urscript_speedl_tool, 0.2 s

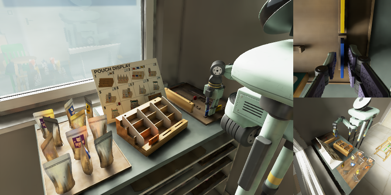R 352 540 848, 0 100 0, 55 0 -84, 20. Base. Camera 585, 0 48 88, 100 0 0

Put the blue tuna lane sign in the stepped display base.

speedl(in_tool([0.000, 0.000, 0.000, -0.02, 0.00, 0.00]), a=5)
rq_move(255)
set_base([0.000, 0.000, 0.00])
